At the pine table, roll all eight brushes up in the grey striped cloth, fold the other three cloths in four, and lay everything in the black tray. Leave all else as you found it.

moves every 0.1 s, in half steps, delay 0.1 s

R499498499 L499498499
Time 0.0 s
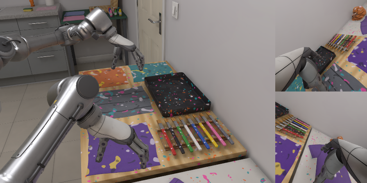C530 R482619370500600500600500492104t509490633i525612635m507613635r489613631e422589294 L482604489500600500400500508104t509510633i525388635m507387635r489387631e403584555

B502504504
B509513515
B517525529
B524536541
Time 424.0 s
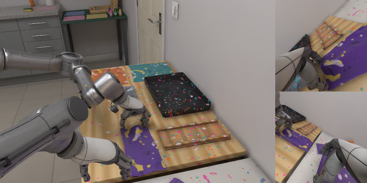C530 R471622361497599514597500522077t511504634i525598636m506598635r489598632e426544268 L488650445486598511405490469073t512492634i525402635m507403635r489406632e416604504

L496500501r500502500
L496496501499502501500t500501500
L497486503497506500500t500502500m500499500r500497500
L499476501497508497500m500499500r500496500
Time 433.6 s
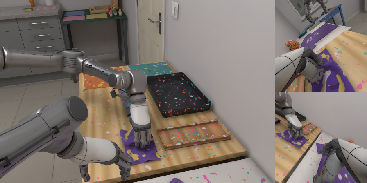C530 R471622361497599514597500522077t511504634i525598636m506598635r489598632e426544268 L492651423499600499478501598000t519451629i525435634m506434634r489436632e420599501

L497508508t501485493r500502500
Lt501485493m500507498
L497506506t501485493i498515495
L497506506t501485493
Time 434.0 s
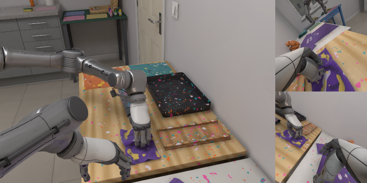C530 R471622361497599514597500522077t511504634i525598636m506598635r489598632e426544268 L492651424499600499478501598000t519451630i524435635m506435635r489438632e420599501

Lt501484493r500501500
Lt501484492i499516494m500507497
Lt501484492
Lt501483492m500508497r500501500
Lt501483492
Lt501483492m499508497
Lt501483492
L496506504t501483492
L496502504t501483492
L497498503t501483492
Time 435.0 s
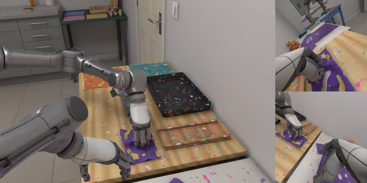C530 R471622361497599514597500522077t511504634i525598636m506598635r489598632e426544268 L492651424499600499478501598000t519451630i525436635m506435635r489440632e420598501

L497490503t501483492
L497482503t501483492
L499474501t501483492
L497468500501500501500t501483492
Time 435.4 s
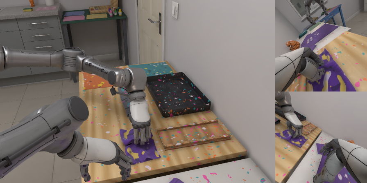C530 R471622361497599513597500522077t511504634i525598636m506598635r489598632e426544268 L492649424498600499478501598000t519451630i525436635m506435635r489440632e420597502

L497462500504500502500t501483492
L499458501507500502500t501483492
L499456501507500502500t501483492
L499456501507500502500t501483492
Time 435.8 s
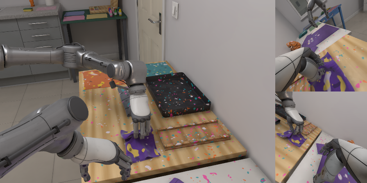C530 R471622361497599514597500522077t511504634i525598636m506598635r489598632e426544268 L492640424497600503478496597000t519451630i525436635m506435635r489440632e422591502

L497454503507500502500t501483492
L497452503507500502500t501483492
L496450504510500502500t501483492
L498448504511500503500t501483492
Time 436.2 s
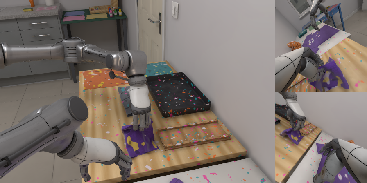C530 R471622361497599513597500522077t511504634i525598636m506598635r489598632e426544268 L492632425496600508478491597000t519451630i525436635m506435635r489440632e423586501

L497450506510500502500t501483492e513454488
L496456504510500502500t501483492e512462486
L496466504507500502500t501483492e507472490
L497476503504500502500t501482492e506482492
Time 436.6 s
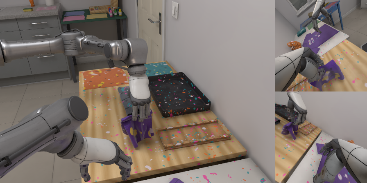C530 R471622361497599514597500522077t511504634i525598636m506598635r489598632e426544268 L492622426494599515478484596000t519451630i525436635m506435635r489440632e425578499

Re503502503 Lt501482492e503494492
L499494501t501483492
Lt501483492i497516494m500508497r500501500
Lt501482492
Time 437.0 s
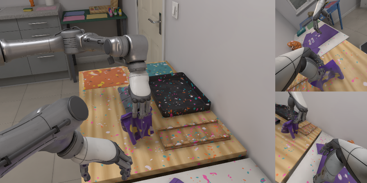C530 R471622361497599514597500522077t511504634i525598636m506598635r489598632e426544268 L492620426494598517478482596000t519451631i526436635m506435635r489440632e426575498

Lt501482492
Lt501482492
Lt501482491i497517493m500509496r500501500
Lt501482491
